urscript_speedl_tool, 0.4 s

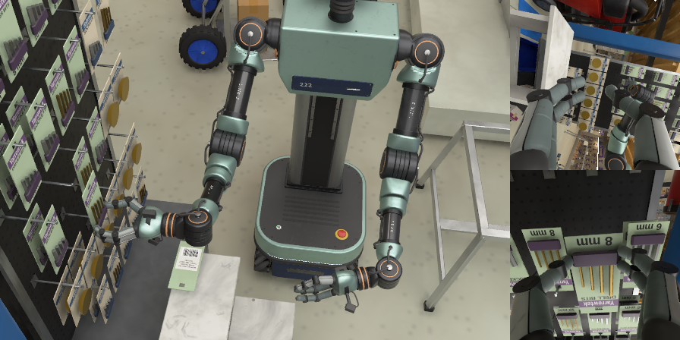R -352 1177 852, -99 1 12, -12 0 -99, 62, tips 0 -40 145, 12 39 147, -12 40 146. L 143 1368 761, -98 14 -15, -11 -98 -15, 28, tips 0 23 145, 12 -21 147, -12 -22 146. Camera 1741, 1 76 65, 100 -2 0

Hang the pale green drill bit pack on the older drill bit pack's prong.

speedl(in_tool([0.001, -0.003, 0.042, -0.01, -0.02, 0.00]), a=5) # right
rq_move(160) # right
set_thumb([0.000, 0.000, 0.000]) # right
set_index([0.000, 0.000, 0.000]) # right
set_middle([0.000, 0.000, 0.000]) # right
speedl(in_tool([0.001, -0.004, 0.001, 0.01, 0.01, 0.15]), a=5) # left
rq_move(199) # left
set_thumb([0.000, 0.000, 0.000]) # left
set_index([0.000, 0.000, 0.000]) # left
set_middle([0.000, 0.000, 0.000]) # left
